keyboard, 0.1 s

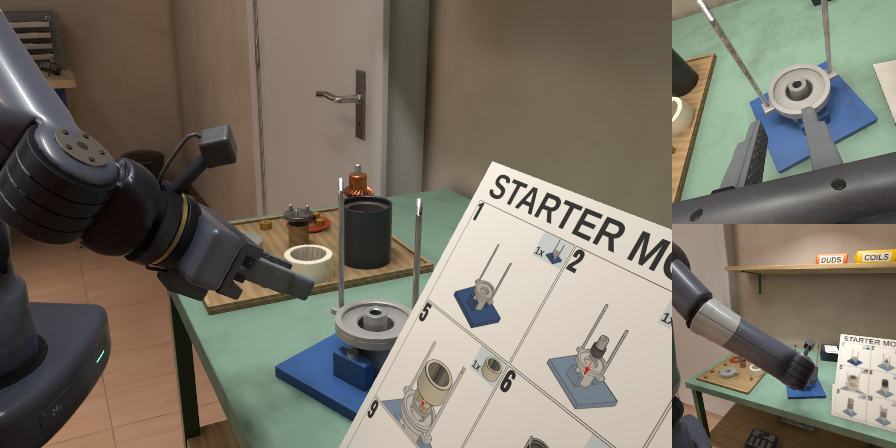R -47 258 546, 70 55 45, 53 2 -85, 34. Camera 394, 0 35 94, 100 1 0

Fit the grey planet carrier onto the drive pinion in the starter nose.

> a3 f1 w19 j2 z5
